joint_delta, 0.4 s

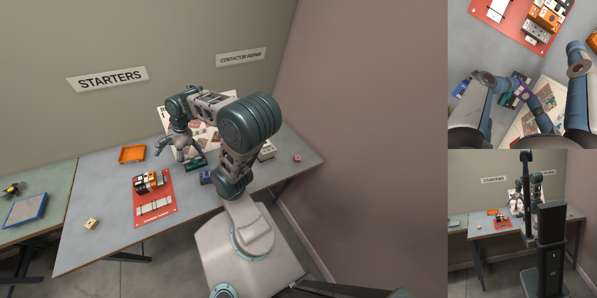R joints -3 -12 -15 131 -18 55 48, 463 149 155, 6 20 -98, 96 -28 0, 22, tips 0 -19 156, 98 0 156, 0 21 157, -98 0 156. Torso joints 590. Base. Camera 10 133 697, 58 -25 -78, -40 -92 0

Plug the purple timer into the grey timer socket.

R407470587423501484504485t500525485i500500499m500461472r500500500 B500500500
